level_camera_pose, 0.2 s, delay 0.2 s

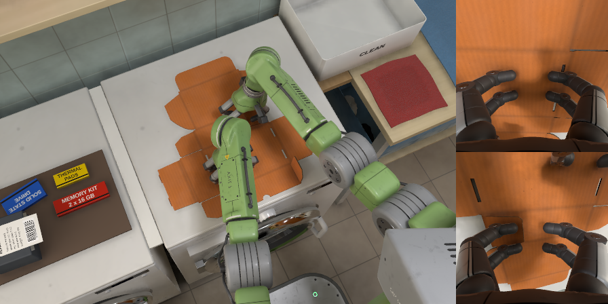R 41 1249 602, -19 98 -9, -89 -21 -40, 36, tips 18 -28 130, 18 24 129, -18 24 129, -18 -24 129. L 12 1274 456, 1 100 1, -91 1 -40, 46, tips 18 30 131, 18 -31 131, -18 -30 130, -18 31 130. Base. Camera 1274, 0 93 37, 100 0 0
R510812400481598491411479460036t500500500i500500500m500500500r500500500 L503818364501600501409501460046t500500500i500500500m500500500r500500500 B500500500

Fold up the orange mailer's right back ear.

R508817400481598491411479460046t500496500i500507502m500507502r500493502 L503823363501600501409502459054t500503503i500495504r500503504
